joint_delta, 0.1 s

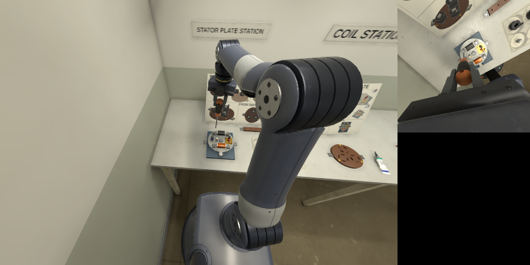R joints -14 26 71 0 84 30, 507 112 1116, -1 0 -100, -28 -96 0, 31. Torso joints 513. Base. Head 6 53. Camera 15 162 1531, 60 6 -80, 10 -100 0

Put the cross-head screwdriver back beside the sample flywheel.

R501500500500500499469 B502488500 E500500
